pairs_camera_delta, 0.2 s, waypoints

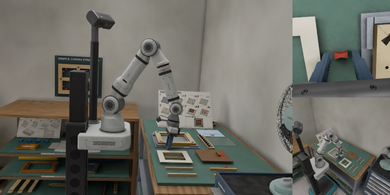R 128 279 1589, -19 97 15, -9 -17 98, 38. Base. Camera 567, 5 -99 -16

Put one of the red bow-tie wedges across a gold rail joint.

position x=+0 y=+8 z=+1 rotation rx=-0.1 ry=+0.0 rz=+0.5 grip=-23 | base forward=+0 left=+0 turn_left=+0.0
